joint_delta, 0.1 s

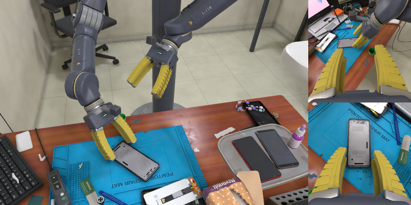R joints 51 5 -37 42 -138 65 -67, 803 -26 24, 33 55 -77, 85 -52 0, 71. L joints 96 16 -139 110 163 63 108, 652 18 162, 75 -37 -55, -45 -89 -1, 81. Camera 1261 165 669, -73 -13 -67, -18 98 0

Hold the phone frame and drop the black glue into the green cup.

R493496502508481485540498 L528505476513509465530499
